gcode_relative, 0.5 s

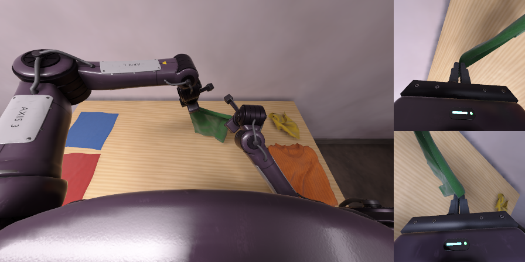R 483 -165 1098, 52 0 -85, 58 -74 35, 3. L 580 26 1099, 46 0 -89, -84 -33 -44, 4. Base. Head 0 58. Camera 125 -1 1593, 53 0 -85, 0 -100 0

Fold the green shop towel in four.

T1 G91 G1 X-50.9 Y2.8 Z-50.5 A3.1 B3.6 C-5.8 S1.8
T2 G91 G1 X-7.1 Y-24.9 Z-50.1 A5.3 B5.7 C-12.5 S6.0
